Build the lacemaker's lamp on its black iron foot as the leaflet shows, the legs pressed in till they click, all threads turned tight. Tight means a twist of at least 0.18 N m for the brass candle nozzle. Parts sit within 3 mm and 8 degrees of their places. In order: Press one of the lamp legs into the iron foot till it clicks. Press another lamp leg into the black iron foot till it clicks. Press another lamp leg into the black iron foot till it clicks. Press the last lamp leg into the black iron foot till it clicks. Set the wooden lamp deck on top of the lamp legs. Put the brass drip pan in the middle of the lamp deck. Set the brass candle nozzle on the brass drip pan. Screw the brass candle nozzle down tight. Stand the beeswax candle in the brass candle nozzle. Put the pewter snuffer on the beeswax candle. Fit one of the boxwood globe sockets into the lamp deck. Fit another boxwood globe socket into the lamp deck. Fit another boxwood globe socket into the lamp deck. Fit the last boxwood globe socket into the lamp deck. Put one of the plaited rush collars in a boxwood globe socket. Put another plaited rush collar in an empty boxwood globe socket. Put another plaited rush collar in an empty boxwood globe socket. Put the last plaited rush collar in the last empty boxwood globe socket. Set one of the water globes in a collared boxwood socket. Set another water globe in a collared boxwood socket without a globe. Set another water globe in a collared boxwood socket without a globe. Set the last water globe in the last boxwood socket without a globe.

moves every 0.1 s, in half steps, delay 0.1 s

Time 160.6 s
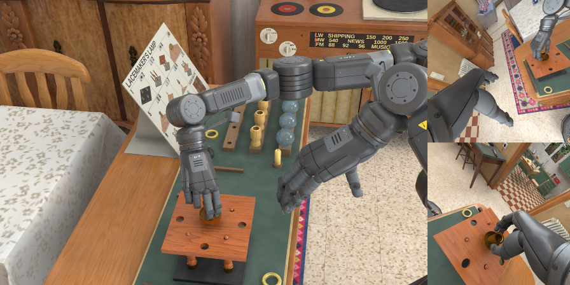C538 R483698446500600500524500403032t515523624i524570625m507570625r490540566l479539560e537656511 L532639390500600500600500505096t515512623i521394624m504394625r487393622l472396602e586631331

hold
hold
hold
Rt500504500i500495500m500495500
hold
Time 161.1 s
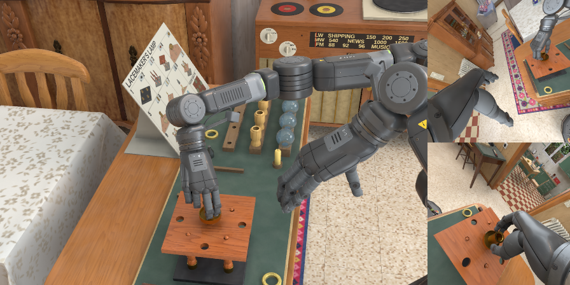C538 R483698446500600500524500403031t515523624i524570625m507570625r490540566l479539560e537656511 L532639390500600500600500505096t515512623i521394624m504394625r487393622l472396602e586631331

Rt500504500i500495500m500494500
Rt500504500i500495500m500494500
Rt500499500i500495500m500494500
Ri500497500m500500499
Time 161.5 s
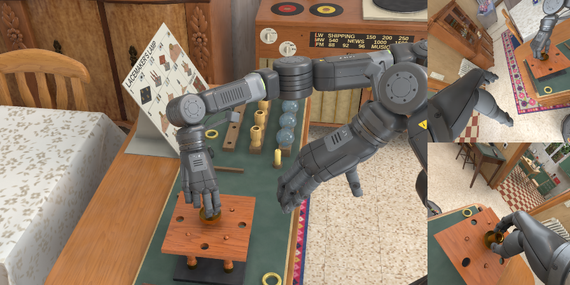C538 R483698446500600500524500403022t515527624i524564626m507564626r490540566l479539560e537656511 L532639390500600500600500505096t515512623i521394624m504394625r487393622l472396602e586631331

R503498503t501507499i499498499m500497498l500500499
Rt502515496i499496498m499495497r500500497l500500498
Rt502517496i499495498m499493498l501500497
Rt501512497m499494498r500500497
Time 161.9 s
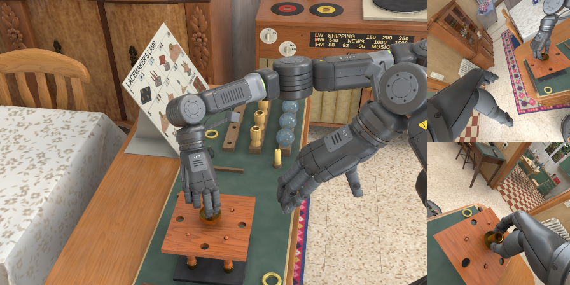C538 R483698446500600500524500403020t515528624i524563625m506563625r490540564l479539558e537656511 L532639390500600500600500505096t515512623i521394624m504394625r487393622l472396602e586631331

Rr500500497l501501497
Rr500500497
Rr500500497l500500498
Rr500500497l500500498
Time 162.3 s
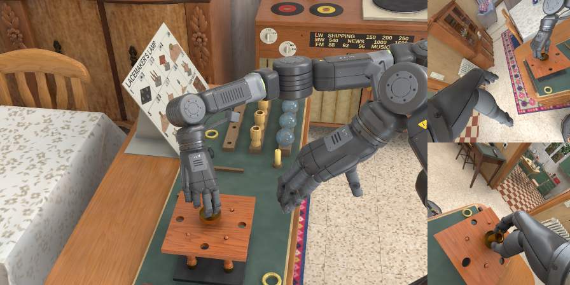C538 R483698446500600500524500403020t515528624i524563625m506563625r490540560l479540555e537656511 L532639390500600500600500505096t515512623i521394624m504394625r487393622l472396602e586631331

R503496503500506500500e500494508
R503496503500524500500r500501497l500501498e500496534
R503498503501546501500
R503498503501570501500
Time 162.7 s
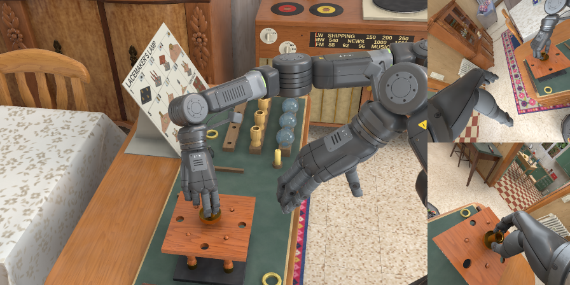C538 R483698446500600501509501400020t515528624i524563625m506563625r490541557l479540552e537656517 L532639390500600500600500505096t515512623i521394624m504394625r487393622l472396602e586631331

R503496503500584500500r499501499l500501499
R503496503497590500500e511472568
R503498503499588501500t501513496i498493498m500493497r499501499l500501499
R503498503500588500500t502515496m500492497r500502499
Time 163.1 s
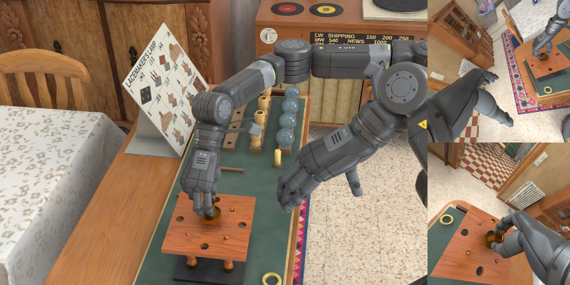C538 R483698446500600501454501411020t514529624i524563625m506563625r490541556l478541551e539651530 L532639390500600500600500505096t515512623i521394624m504394625r487393622l472396602e586631331

R503498503500588500500t502516496i498492498e501470504 Le501500499
R503498503500592500500m500491497e496502487 Le501500499
R503498500500602500500
R503498500500612500500
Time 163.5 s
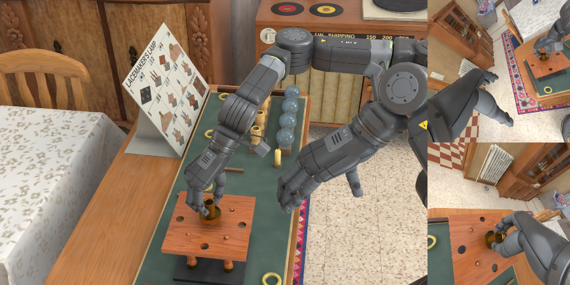C538 R483698446501600500411501454019t514529624i523563625m506563626r490543556l478542551e539649529 L532639390500600500600500505096t515512623i521394624m504394625r487393622l472396602e586631331

R501498501501616501500
R501498501503618500500
R503498500501618499500e493490388
R504498501501614499500
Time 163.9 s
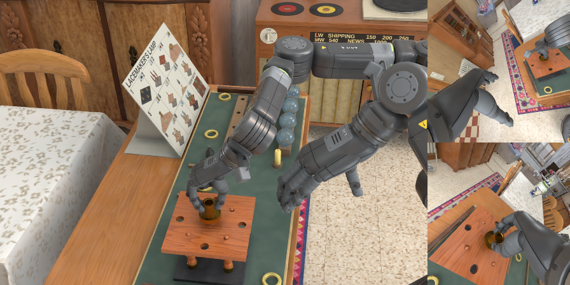C538 R483698446501600499405501530019t513529624i523563625m506563626r490543556l478542551e537647513 L532639390500600500600500505096t515512623i521394624m504394625r487393622l472396602e586631331

R504498501503606500500
R504498501501594499500e513506394
R504498501501574499500
R504498501501552499500
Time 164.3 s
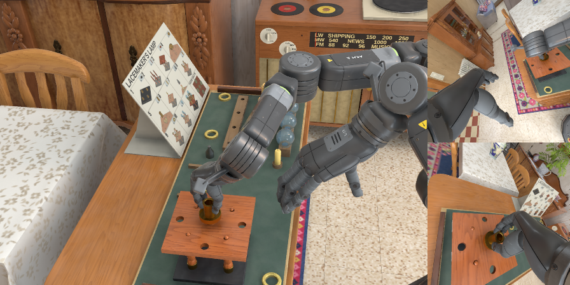C538 R483698446500600499440501580019t513529624i523563625m506563626r490543556l478542551e539648494 L532639390500600500600500505096t515512623i521394624m504394625r487393622l472396602e586630331

R504498501501528499500
hold
hold
Rt503514496i499493498m500492497
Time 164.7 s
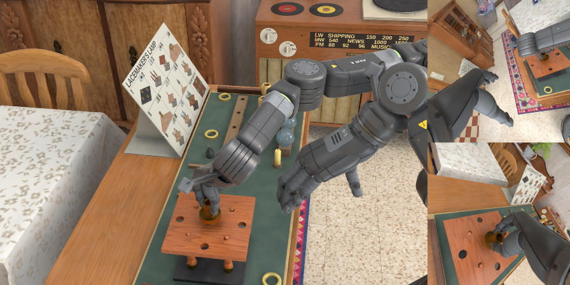C538 R483698446500600500450500587019t513529624i523563625m506563626r490543556l478542551e540648490 L532639390500600500600500505096t515512623i521394624m504394625r487393622l472396602e586630331

Rt501506499i500497499m500496499
R504498501t499500500i500501500m500501500
Rt500499500
R504498501t500498500i499501500m500502500
Rt500497500i499502500m500502500
Rt500496500i500503500m500503500
Rt501496500i500505499m500506499r500498504l500499501
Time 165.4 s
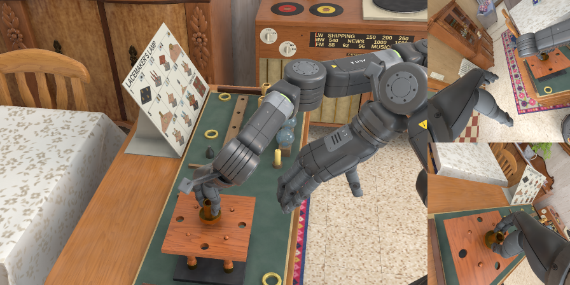C538 R483698445500600500450500587026t513526624i523567626m506567626r490543556l478542551e540648490 L532639390500600500600500505096t515512623i521394624m504394625r487393622l472396602e586630331

Rt501498500i500505499m500504499r500499504l501498505
Rt501499500i500503500r500498507l500499504
Rt501500500i500500501l500499503
R501498504500488500500i500499500m500499500r500500503l500500502
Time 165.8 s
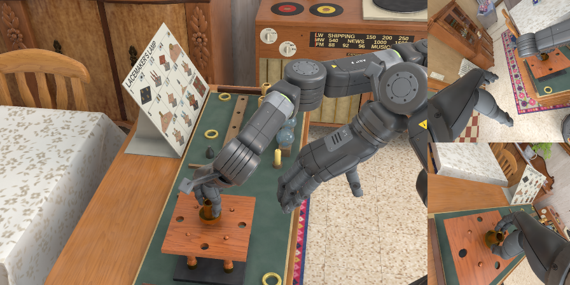C538 R483698445500600500450501587033t514523624i523572625m506571625r490541562l478540555e540648490 L532639390500600500600500505096t515512623i521394624m504394625r487393622l472396602e586630331

R501498504500472500500r500500502
R501496504500446500500r500500502l501500502
R501496501499426501500e486488579
R501496501499406501500r500500502l500500502
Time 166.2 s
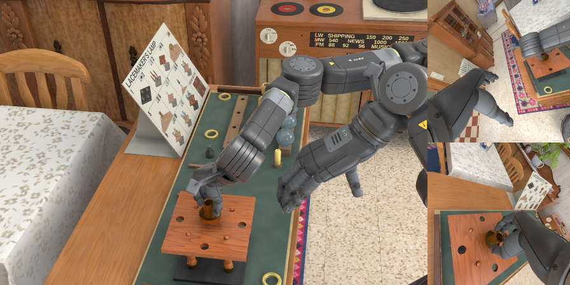C538 R483698446501600500430500572032t515523624i523570625m506570625r490541565l479540557e538647500 L532639390500600500600500505096t515512623i521394624m504394625r487393622l472396602e586630331

R503498503499394499500
R503498503499388499500e498500606
R503498503499386499500l501500501
R503498503499386501500e508508588
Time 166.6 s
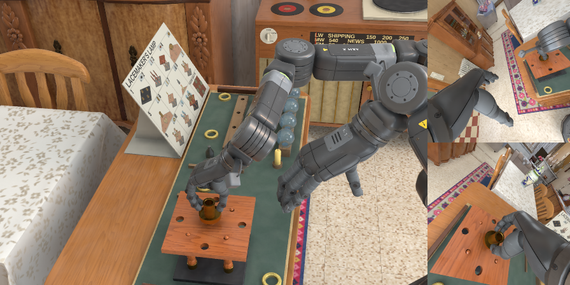C538 R483698446501600501400501509032t515523624i523570625m506570625r490541566l478540559e537647520 L532639390500600500600500505096t515512623i521394624m504394625r487393622l472396602e586630331

R500498503499388501500
R500498503497394500500e508514551
R501496501497402500500
R500496503497406500500
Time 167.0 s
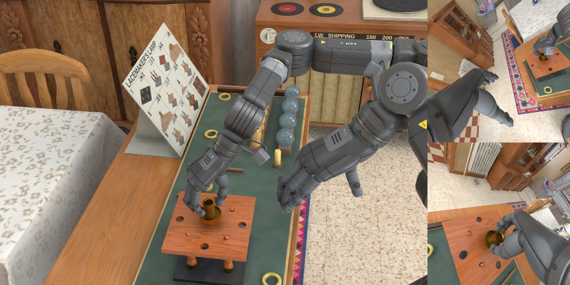C538 R483698446501600502420501440032t515523624i523570625m506570625r490541566l479540559e539649531 L532639390500600500600500505096t515512623i521394624m504394625r487393622l472396602e586631331

R499498501497408500500
R499498501499408499500
R501498501500406500500
R503498503499406501500
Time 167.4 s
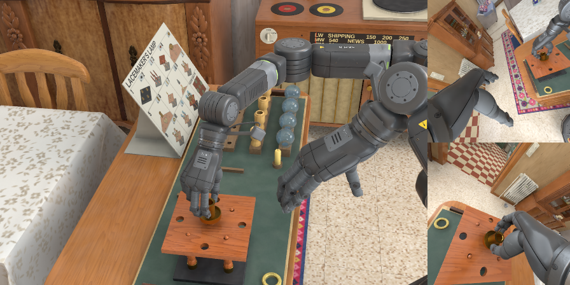C538 R483698446500600501470501405032t515523624i523570625m506570625r490541566l479540559e538656526 L532639390500600500600500505096t515512623i521394624m504394625r487393622l472396602e586631331

R504498501499418501500e490500422
R504498501499436501500
R503496503500458500500
R503498503500480500500
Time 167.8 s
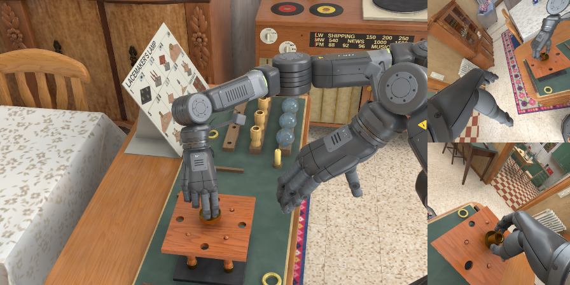C538 R483698446500600500520500402032t515523624i523570625m506570625r490541566l479540559e537656513 L532639390500600500600500505096t515512623i521394624m504394625r487393622l472396602e586631331

hold
hold
hold
hold
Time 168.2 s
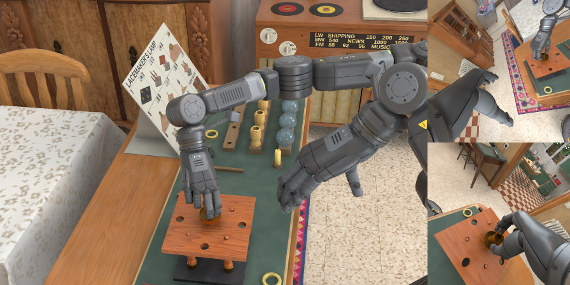C538 R483698446500600500525500403032t515523624i523570625m506570625r490541566l479540559e537656511 L532639390500600500600500505096t515512623i521394624m504394625r487393622l472396602e586631331

Rt500501500i500501500
Rt500505500i500496500m500495500
Ri500496500
Rt500505500m500495500
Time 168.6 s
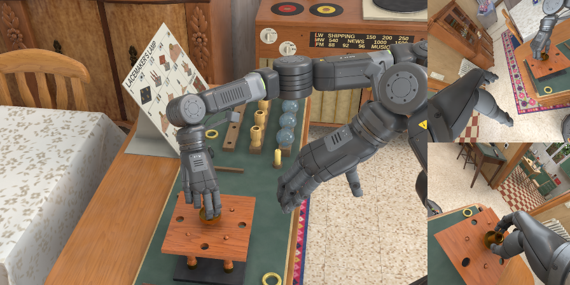C538 R483698446500600500525501403026t515526625i523568625m506567625r490541566l479540559e537656511 L532639390500600500600500505096t515512623i521394624m504394625r487393622l472396602e586631331

Rt500499500i500496500m500495500
Rt500499500m500495500
Ri500496501m501500500
Ri500496500
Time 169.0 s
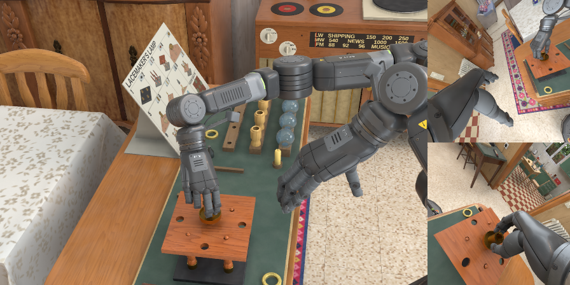C538 R483698445500600500525500403024t515525625i523564625m506563626r490541566l479540559e537656511 L532639390500600500600500505096t515512623i521394624m504394625r487393622l472396602e586631331

Ri500495500
Rt500504499i500498499m500498499
Rt501510498i500496499m499495499r500500498l500500499
Rt501515496i499493497m499492497r500500497l500500497
Rt501516496i499492497m499492497
